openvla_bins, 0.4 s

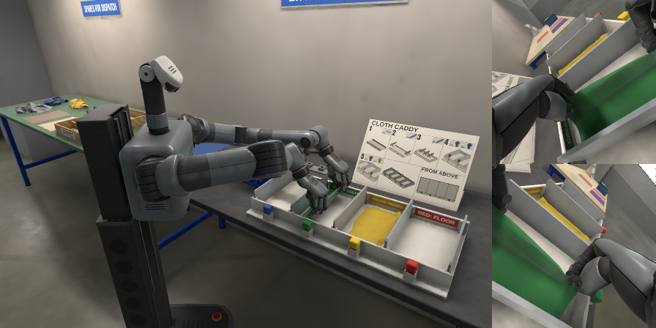R 255 162 1163, 3 91 42, 79 24 -57, 0, tips 14 40 122, 24 50 125, 6 55 123, -13 48 121. L 364 92 1305, 4 91 42, -77 -24 59, 0, tips 18 -60 117, 26 -72 124, 6 -69 123, -14 -68 121. Base. Camera 728, -4 -90 -43

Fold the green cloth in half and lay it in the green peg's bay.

133 134 127 128 128 128 0 128 128 128 128 128 128 128 128 128 128 128 128 132 134 127 128 128 128 0 128 128 128 128 128 128 128 128 128 128 128 128 128 128 128
